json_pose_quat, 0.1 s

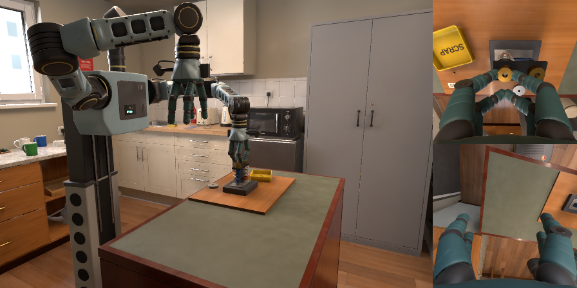R 482 -339 1199, 0 0 -100, 0 100 0, 112, tips 19 -66 131, 19 66 131, -19 66 131, -19 -66 131. L 517 108 986, 0 1 -100, -22 -97 -1, 15, tips 17 16 130, 19 -16 131, -19 -4 126, -19 4 126. Base. Camera 737 -994 1253, -27 95 -18, 96 27 -1
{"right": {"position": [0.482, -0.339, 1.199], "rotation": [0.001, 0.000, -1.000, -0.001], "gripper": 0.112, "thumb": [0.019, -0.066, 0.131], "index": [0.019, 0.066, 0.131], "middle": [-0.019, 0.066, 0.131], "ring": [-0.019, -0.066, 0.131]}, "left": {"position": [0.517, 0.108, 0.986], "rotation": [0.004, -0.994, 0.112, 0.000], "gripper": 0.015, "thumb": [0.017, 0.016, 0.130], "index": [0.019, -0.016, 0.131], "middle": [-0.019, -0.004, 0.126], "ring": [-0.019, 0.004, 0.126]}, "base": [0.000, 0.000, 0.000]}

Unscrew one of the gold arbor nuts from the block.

{"right": {"position": [0.482, -0.339, 1.200]}, "left": {"position": [0.517, 0.102, 0.987], "rotation": [0.000, -0.999, -0.045, -0.001], "gripper": 0.001, "thumb": [0.019, -0.023, 0.102], "index": [0.019, 0.035, 0.080], "middle": [-0.019, 0.035, 0.086], "ring": [-0.019, -0.034, 0.086]}}
